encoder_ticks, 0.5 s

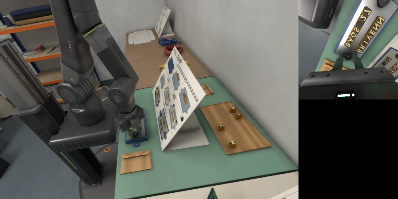R joints 22 31 128 0 21 -146, 278 -156 42, 0 0 -100, 82 57 0, 31. Torso joints 444. Base. Camera 370 -568 541, -1 78 -62, 98 -10 -14
2294,2396,3505,2051,2292,384,31,444,0,0,2048

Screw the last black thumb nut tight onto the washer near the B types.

2289,2396,3510,2037,2285,412,0,444,0,0,2048
